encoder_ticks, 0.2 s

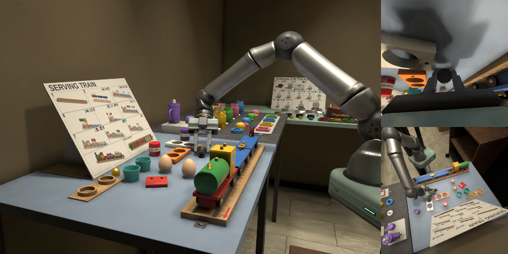R joints 50 45 14 85 28 71 -127, 529 -248 20, 17 63 -76, -96 27 1, 34. Torso joints 394. Camera 742 759 318, -16 -97 -20, -99 16 1
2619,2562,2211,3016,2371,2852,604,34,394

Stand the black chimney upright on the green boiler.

2619,2542,2213,3011,2371,2872,618,27,394
